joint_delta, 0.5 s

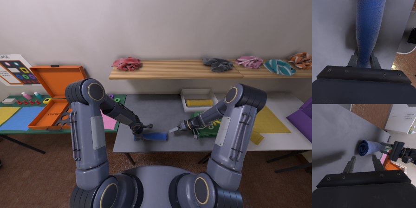R joints 8 49 -13 108 52 51 99, 411 -124 73, -4 77 -64, -33 59 74, 50. L joints -9 50 -1 118 -57 17 -25, 397 105 24, 7 -10 -99, -100 -4 -7, 34. Torso joints 521. Base. Head 0 48. Camera 52 0 773, 67 0 -74, 0 -100 0

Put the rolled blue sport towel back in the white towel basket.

R563477601508410442061508 L500501499500499500500499 B500500500 E501500
